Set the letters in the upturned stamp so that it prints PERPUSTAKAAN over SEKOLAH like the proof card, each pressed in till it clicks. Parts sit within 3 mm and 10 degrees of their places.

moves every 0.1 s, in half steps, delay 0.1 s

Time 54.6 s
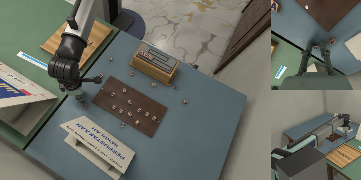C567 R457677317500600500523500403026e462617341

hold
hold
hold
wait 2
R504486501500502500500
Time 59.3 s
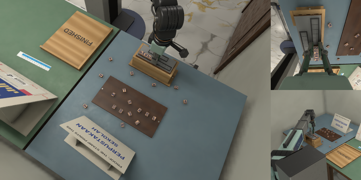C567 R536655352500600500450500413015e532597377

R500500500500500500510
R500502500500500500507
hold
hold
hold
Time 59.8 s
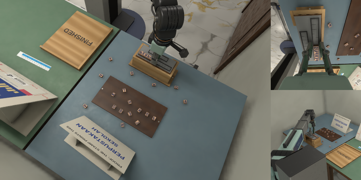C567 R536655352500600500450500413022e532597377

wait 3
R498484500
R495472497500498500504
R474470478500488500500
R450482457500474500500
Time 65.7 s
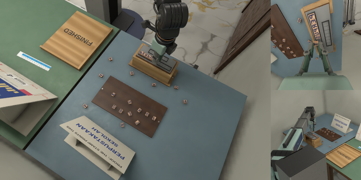C567 R538649350500600500562500579015e534593375

R505516503500476500500
hold
hold
hold
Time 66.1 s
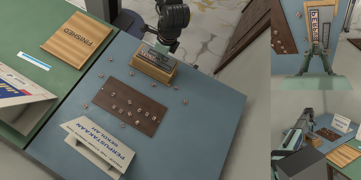C567 R539652350500600500550500587015e534594375

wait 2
R500506502
R500510502500498500500
R498516502
R498518502
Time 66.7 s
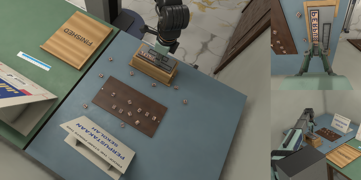C567 R539653351500600500549500587015e534596375

R498522502
R498522502
R500518500
hold
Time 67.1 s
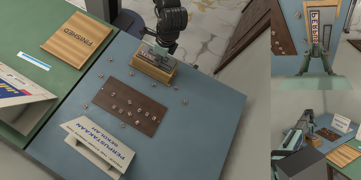C567 R539655351500600500549500587015e534598375

R500508500
R500498500
hold
hold
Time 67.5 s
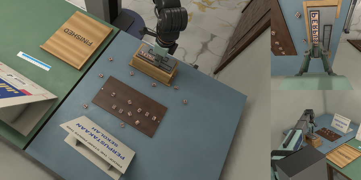C567 R539655351500600500549500587015e534597376

hold
hold
hold
R500498500500500500510
R500500500500500500507
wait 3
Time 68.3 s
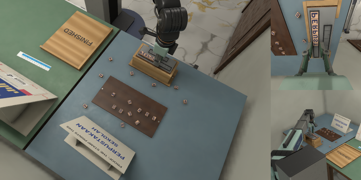C567 R539655351500600500549500587022e534597375

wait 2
R498486500
R494470501500498500504
R470460498500486500500
R440462494500472500500
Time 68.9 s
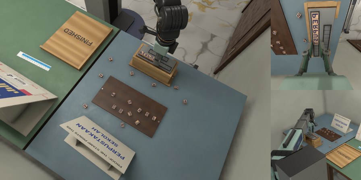C567 R537651351500600500547500588022e533594375

R406484489500452500500
R386506486500434500500
R377524484500420500500
R374536486500412502500
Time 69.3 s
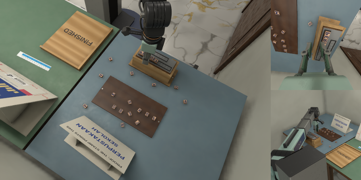C567 R520650349501600500516500599026e518593374

R374544486500408502500
R376550486500408502500
R377554484500406500500
R381558485500406500500
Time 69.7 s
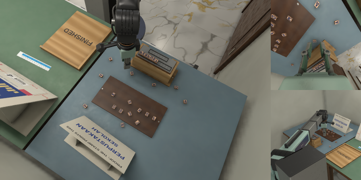C567 R499658346500600500464500593026e500600371

R384562486500406500500
R392562488500410502500
R416556491500422502500
R444546494500438502500
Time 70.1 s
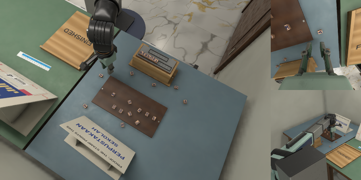C567 R481668344500600500422500563026e484609369

R472532498500458500500
R488520499500474500500
hold
R500504500
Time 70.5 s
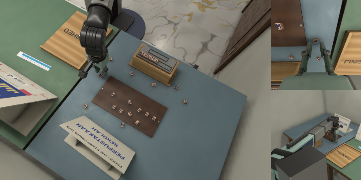C567 R478673344500600500411500546026e481613369

hold
hold
hold
R500512500
R500524500
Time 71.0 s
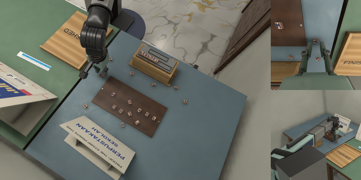C567 R478673344500600500411500546026e481613369

R498526500
R498520500
hold
R500504500500498500500
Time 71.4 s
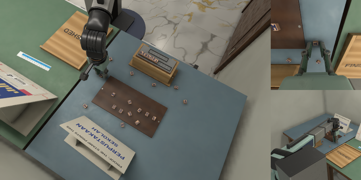C567 R477677344500600500411500546026e481617368

hold
R500500500500500500474
hold
hold
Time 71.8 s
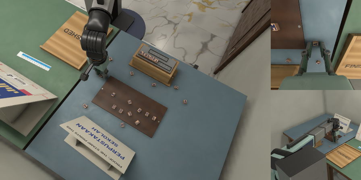C567 R477677344500600500411500546022e481617368

hold
hold
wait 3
R502484500500502500500
R506468499500508500500
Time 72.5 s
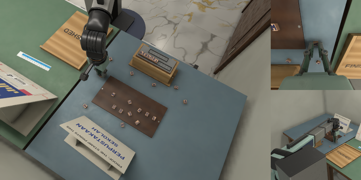C567 R477677344500600500411500546015e481616368

R528448502500522500500
R552438505500538500500
R584432507500558500500
R606432510500572500500
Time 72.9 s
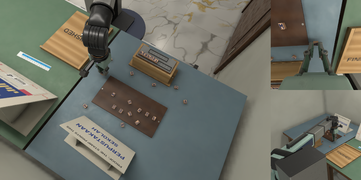C567 R483668344500600500419500558015e487608369

R622438511500582500500
R629442511500586500500
R631446511500586500500
R632450511500586500500
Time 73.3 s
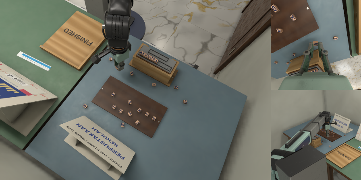C567 R503658346500600500454500589015e506599371

R634456512500588498500
R636462512500588498500
R634470512500588498500
R625480510500586500500
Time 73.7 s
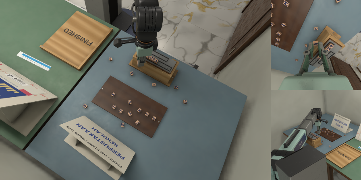C567 R525650348500600500502500600015e525593373

R596498508500576500500
R564512505500562500500
R534516503500542498500
R514514501500524498500
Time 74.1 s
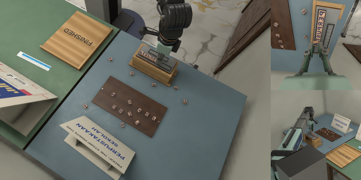C567 R541650349499600500543500590015e537594373

hold
R502504500500504500500
hold
hold
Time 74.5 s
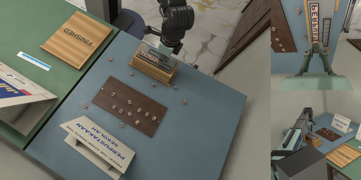C567 R542651349500600500549500587015e537594373

hold
R500506500
R498512500
R498518500
R498520502
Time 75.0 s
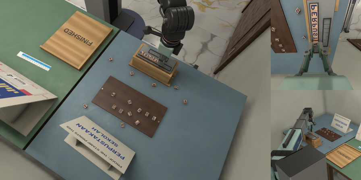C567 R542653349500600500549500587015e537596373

R498522502
R498522502
R500518500
hold
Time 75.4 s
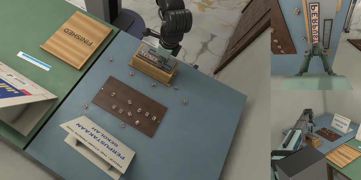C567 R542655349500600500549500587015e537598374

R500508500
R500500500
R500498500
hold
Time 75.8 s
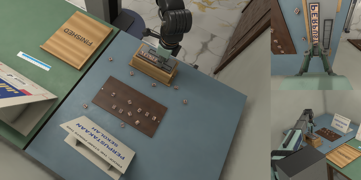C567 R542655349500600500549500587015e537597374

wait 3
R500500500500500500510
R500500500500500500507
hold
hold
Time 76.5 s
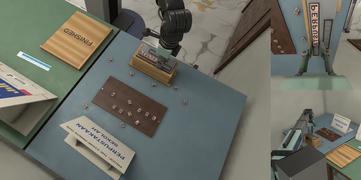C567 R542655349500600500549500587025e537597374

hold
R500502500
hold
hold
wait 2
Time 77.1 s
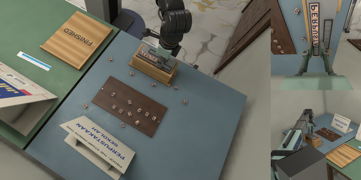C567 R542655349500600500549500587022e537598374

hold
R500484498
R497470493500502500504
R486468468500504500500
R472478441500508500500
R457500411500510500500
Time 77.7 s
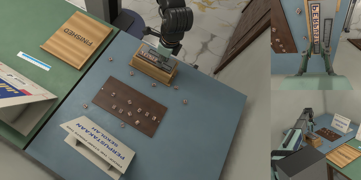C567 R540651347500600500550500586026e535594370

R450520396500512500500
R448534389500512500500
R448544389500512500500
R448548389500512500500
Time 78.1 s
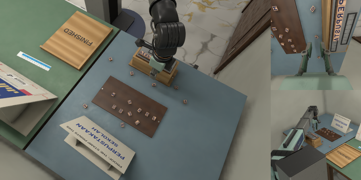C567 R532654330500600500556500583026e528598352

R449554391500512500500
R448558395500512500500
R453560402500512500500
R463554425498512500500
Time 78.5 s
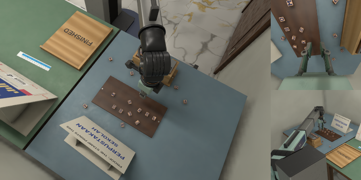C567 R524663312500600501562499579026e520606334

R476548450498512502500
R489534475498510502500
R494518489500508502500
R499508496500506500500
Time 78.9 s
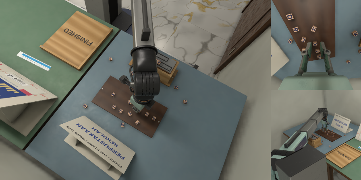C567 R520671303500600500567500575026e518612328

hold
R500502500
hold
hold
R500514502
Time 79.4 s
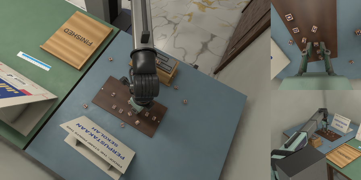C567 R519671303500600500568500573026e518612328

R499524504
R499526504
R500518502
hold
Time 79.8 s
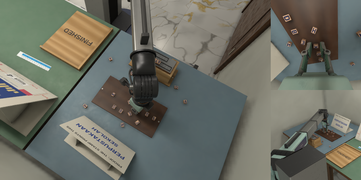C567 R519675304500600500568500573026e518615328

R500504500
R500502500500500500474
hold
hold
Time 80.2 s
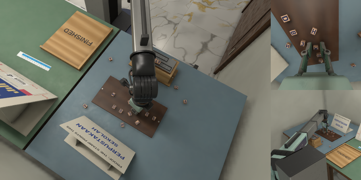C567 R519676304500600500568500573019e518616328

hold
hold
hold
R502484500500502500500
R503470505500508500500
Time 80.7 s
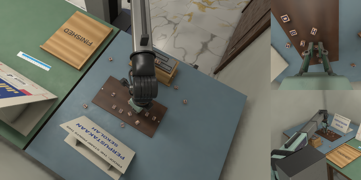C567 R519675304500600500568500573015e518616328

R511462517500522500500
R516462530500538500500
R521466537500558500500
R524468542500574500500
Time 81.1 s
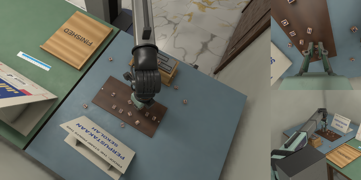C567 R522669307500600500581500559015e520610332

R525468544500582500500
R525470544500586500500
R525470544500588500500
R524472544500588500500
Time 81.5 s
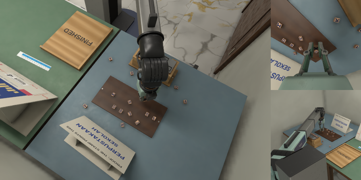C567 R526664315500600500599500514015e524605340

R525472544500588500500
R525472546500588500500
R527472547500588498500
R525474546500588498500
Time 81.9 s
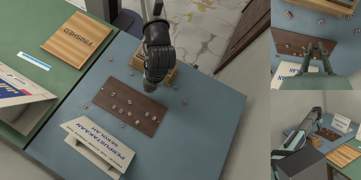C567 R530659322500600500593500464015e527601347

R525474546500588498500
R525476546500588500500
R527476547500588500500
R527476547502588500500
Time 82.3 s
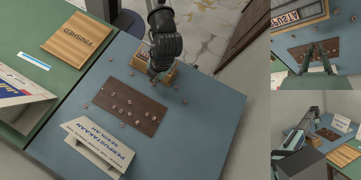C567 R534655330500600500564500423015e531597355

R527478547500588500500
R527478547500588500500
R527480549500588500500
R529482549500588500500
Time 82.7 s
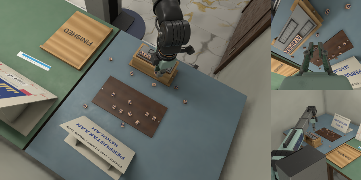C567 R539651338500600500518500402015e535594363

R529486549500588500500
R527492549500586500500
R522502539500576500500
R517512528500562498500
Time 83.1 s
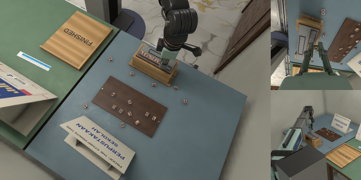C567 R544649346500600500470500405015e539593370

R509516514500542498500
R503514507500526500500
hold
hold
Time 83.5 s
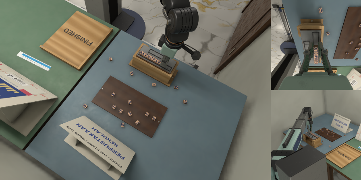C567 R545652348500600500451500413015e540595372

R500502500
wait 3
R500498498
R503500496
R503504496
R502510498500502500500
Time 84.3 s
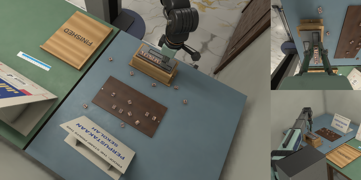C567 R545652347500600500451500413015e540595372

R500514500
R498518502
R498522502
R498522502
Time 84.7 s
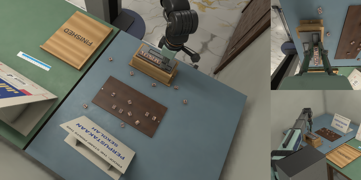C567 R545654347500600500450500413015e540597372

R500518500
hold
R500508500
R500498498
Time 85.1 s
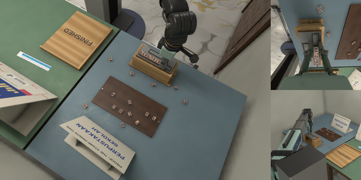C567 R545655348499600500450499413015e540598372

R502496498
hold
R502494500
hold
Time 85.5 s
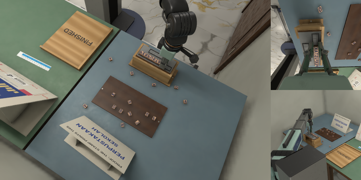C567 R545655347499600500450500413015e540597372

hold
hold
R500498498
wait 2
R500500498500500498510
R500502498500500500507
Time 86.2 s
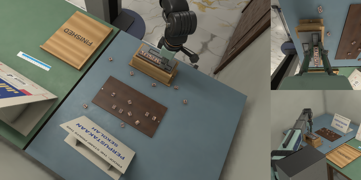C567 R545655348500600500450500413015e539597372

hold
hold
hold
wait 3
R502486498
